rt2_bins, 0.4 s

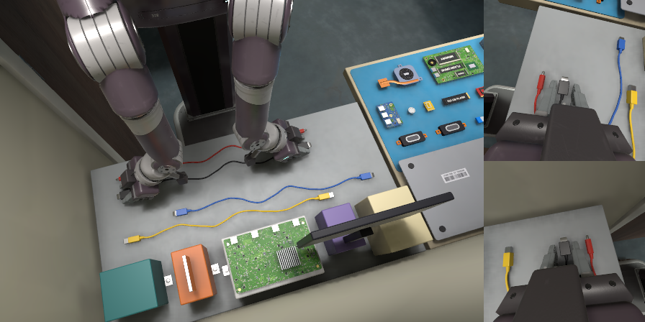R 400 -294 19, -1 -64 -76, -100 0 1, 31. L 399 179 20, -1 65 -76, 100 0 0, 31. Base. Camera 684 -57 813, -34 8 -94, 27 96 -1

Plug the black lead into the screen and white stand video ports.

0 128 128 128 128 128 128 255 128 128 127 128 128 128 255 128 128 128
